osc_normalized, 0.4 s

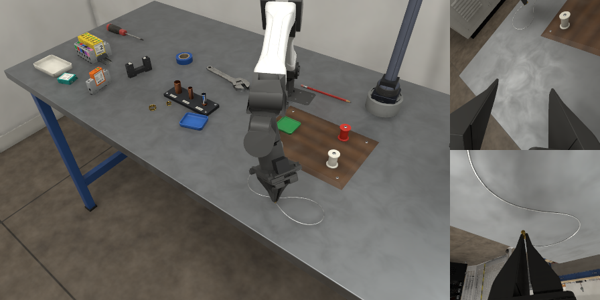R 500 -118 35, 27 42 -87, -83 55 1, 4. L 256 208 153, 58 -54 -60, -81 -33 -49, 75. Camera 1029 119 731, -60 -41 -68, -53 85 -6

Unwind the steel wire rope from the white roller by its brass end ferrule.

[-0.008, 0.019, -0.109, 0.000, 0.000, 0.000, 1.00, 0.000, 0.000, 0.000, 0.000, 0.000, 0.000, -1.00]
